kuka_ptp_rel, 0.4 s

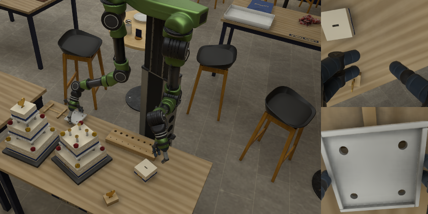R joints 57 -13 81 44 -62 88, 289 -421 749, 0 0 -100, -97 -26 0, 110, tips 0 -63 146, 12 64 147, -12 64 147. L joints 22 -14 131 -29 -88 -137, 350 388 1032, 0 0 -100, 31 95 0, 38, tips 0 28 145, 12 -27 146, -12 -27 147. Torso joints 768. Base. Camera 1208 977 2293, -61 -44 -66, -64 77 7

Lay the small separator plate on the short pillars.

R: PTP_REL {A1 -3.61, A2 -2.84, A3 10.80, A4 -2.56, A5 -5.75, A6 6.15}
R: GRIP(95.3)
R: SET_middle({middle_x 0.0, middle_y -1.5, middle_z 0.2})
L: GRIP(38.0)
